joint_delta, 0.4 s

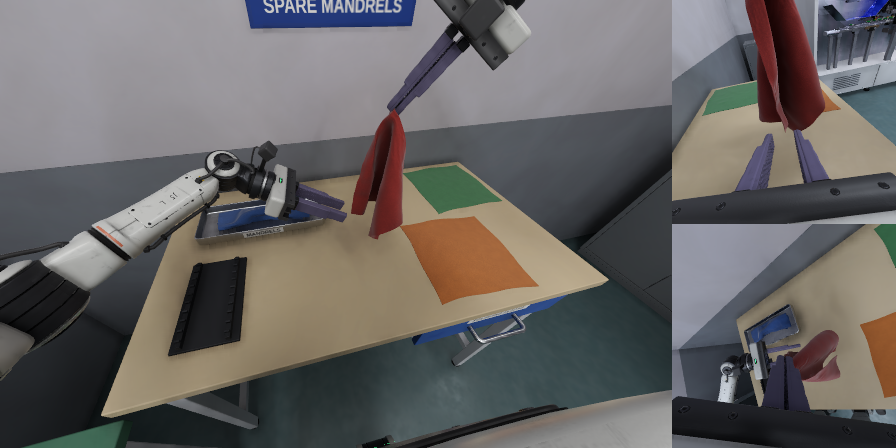R joints 124 51 -97 81 -56 81 -115, 542 -208 1205, 29 50 -82, -41 -71 -58, 2. L joints 71 16 -69 63 -59 60 -67, 549 -109 977, -9 -88 -47, -100 10 0, 34. Torso joints 353. Base. Head -12 44. Camera 150 -17 1326, 70 -15 -69, -21 -98 0

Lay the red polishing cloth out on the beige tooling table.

R500500500500500500499498 L502451491469489483504500 B500500500 E500500
